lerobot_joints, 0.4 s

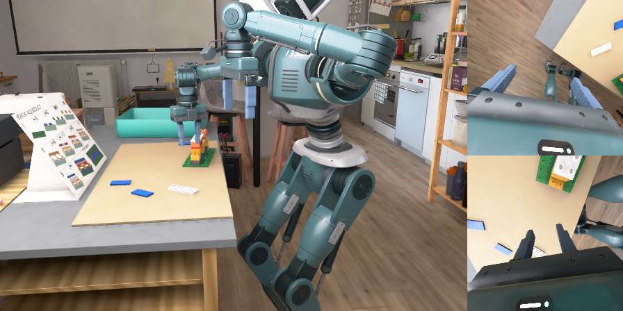R joints 77 43 -80 117 -98 95 -17, 389 -141 126, -1 1 -100, -100 -1 1, 44. L joints 113 60 -90 110 -72 104 -128, 402 272 303, 1 -1 -100, 0 -100 1, 110. Torso joints 388. Base. Camera 826 1175 487, -40 -87 -29, -91 42 -2
{"right_j1.pos": 76.7, "right_j2.pos": 42.5, "right_j3.pos": -80.1, "right_j4.pos": 117.3, "right_j5.pos": -97.9, "right_j6.pos": 94.8, "right_j7.pos": -17.1, "right_grip.pos": 40, "left_j1.pos": 113.3, "left_j2.pos": 60.5, "left_j3.pos": -90.5, "left_j4.pos": 110.0, "left_j5.pos": -72.1, "left_j6.pos": 104.0, "left_j7.pos": -128.2, "left_grip.pos": 100, "t1.pos": 387.5, "forward.pos": 0.0, "left.pos": 0.0, "turn_left.pos": 0.0}

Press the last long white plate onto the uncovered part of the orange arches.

{"right_j1.pos": 76.3, "right_j2.pos": 27.8, "right_j3.pos": -83.3, "right_j4.pos": 102.5, "right_j5.pos": -101.4, "right_j6.pos": 92.0, "right_j7.pos": -35.3, "right_grip.pos": 40, "left_j1.pos": 113.3, "left_j2.pos": 60.5, "left_j3.pos": -90.5, "left_j4.pos": 110.0, "left_j5.pos": -72.1, "left_j6.pos": 103.9, "left_j7.pos": -128.3, "left_grip.pos": 100, "t1.pos": 387.6, "forward.pos": 0.0, "left.pos": 0.0, "turn_left.pos": 0.0}
